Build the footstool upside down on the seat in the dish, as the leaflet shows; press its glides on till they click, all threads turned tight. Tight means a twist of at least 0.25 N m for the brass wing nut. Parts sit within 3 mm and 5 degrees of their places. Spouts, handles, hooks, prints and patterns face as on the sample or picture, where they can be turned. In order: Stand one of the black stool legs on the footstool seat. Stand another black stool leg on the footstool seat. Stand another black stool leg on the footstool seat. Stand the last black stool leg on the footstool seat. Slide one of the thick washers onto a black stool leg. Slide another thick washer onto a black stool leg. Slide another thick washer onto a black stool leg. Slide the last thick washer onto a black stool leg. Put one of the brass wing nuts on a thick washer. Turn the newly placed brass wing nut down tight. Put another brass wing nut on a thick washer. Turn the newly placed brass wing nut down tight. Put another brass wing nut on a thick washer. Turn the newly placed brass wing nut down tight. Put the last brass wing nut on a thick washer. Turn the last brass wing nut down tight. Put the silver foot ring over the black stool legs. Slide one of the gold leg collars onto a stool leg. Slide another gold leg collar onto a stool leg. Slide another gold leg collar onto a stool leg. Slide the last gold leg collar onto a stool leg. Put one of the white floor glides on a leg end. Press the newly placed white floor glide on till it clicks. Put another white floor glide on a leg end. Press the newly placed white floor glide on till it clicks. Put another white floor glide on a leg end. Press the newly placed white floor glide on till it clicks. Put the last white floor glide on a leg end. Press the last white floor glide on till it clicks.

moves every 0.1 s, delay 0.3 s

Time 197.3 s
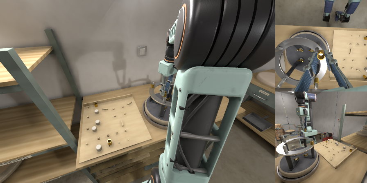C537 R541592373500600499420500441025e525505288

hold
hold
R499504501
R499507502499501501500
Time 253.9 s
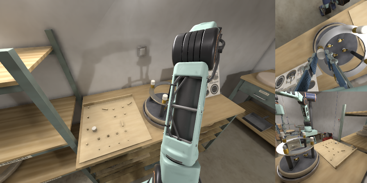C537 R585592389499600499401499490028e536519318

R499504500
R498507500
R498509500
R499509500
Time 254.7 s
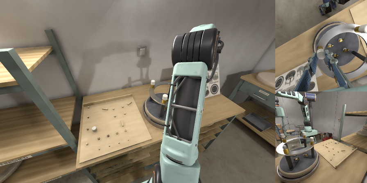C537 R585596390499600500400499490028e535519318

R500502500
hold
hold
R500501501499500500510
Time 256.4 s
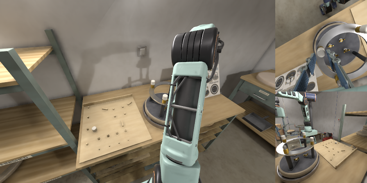C537 R585596390500600500400500490038e535519317

hold
hold
R500501500
R500504500
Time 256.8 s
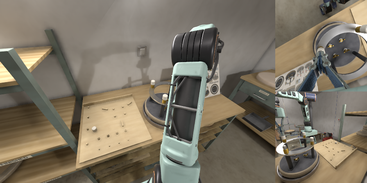C537 R585596390500600500400500490000e535519317

R500507500e497502503
R500510500e497502504
R500512500
R500517500
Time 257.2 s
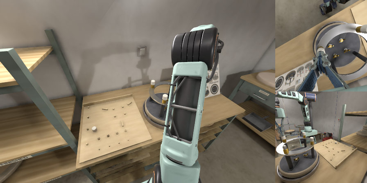C537 R585598390500600500400500490000e535519318

R500521501
R500524501
R500526501
hold
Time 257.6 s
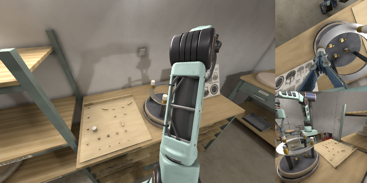C537 R586598390501600501400501490000e534519319

hold
R500519501
R500513501
R500506501
R499498501
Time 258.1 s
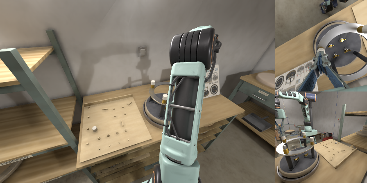C537 R586598391501600502401501490000e535519319

R497488500
R492479499501500500540
R477476497501500500540
R461477494501500500540
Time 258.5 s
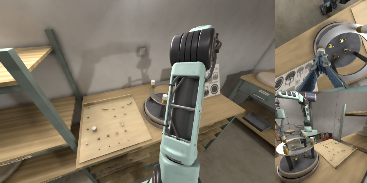C537 R585597390500600500400500490000e534519318

R447484491502500500540
R442493489502500501540
R441502488502500501540
R441508488502500501540
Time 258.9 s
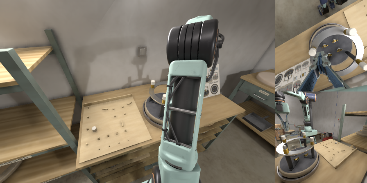C537 R576589388500600501400500490000e530515312

R440511487502500501531
R441514487502500501500
R443517487502500501500
R444519486502500501500
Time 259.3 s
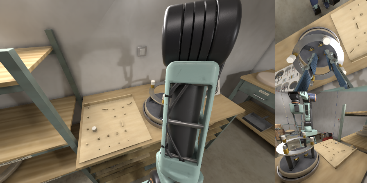C537 R551588384500600505400500490029e522507297

R445520487503499501500
R445521487503499501500
R445523486503500501500
R445524487503500501500
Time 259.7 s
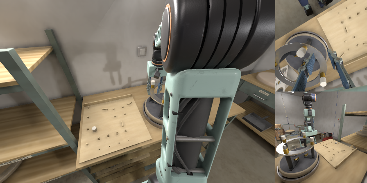C537 R525595378500600509400500490046e520504286

R446525487502500501500
R447526488502500501500
R448527488503500501500
R448527487503500501500
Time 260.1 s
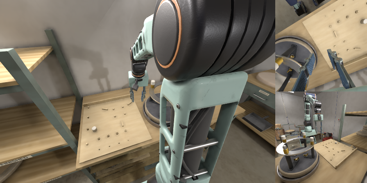C537 R498607372499599515401500490046e517503282

R448527487503500501500
R447529488503500501500e472507509
R449529489503500501500
R448530488
